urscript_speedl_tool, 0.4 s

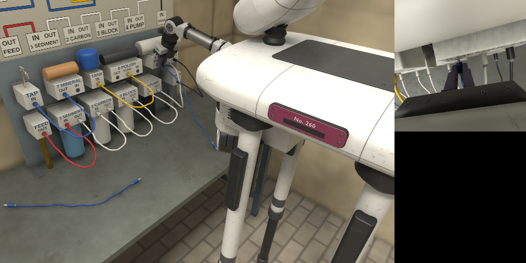R -159 517 1362, -32 90 30, 68 0 73, 12. Base. Camera 855, 2 55 83, 100 -3 0

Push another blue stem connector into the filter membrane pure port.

speedl(in_tool([0.024, 0.000, 0.012, 0.00, 0.00, 0.00]), a=5)
rq_move(255)
set_base([0.000, 0.000, 0.000])
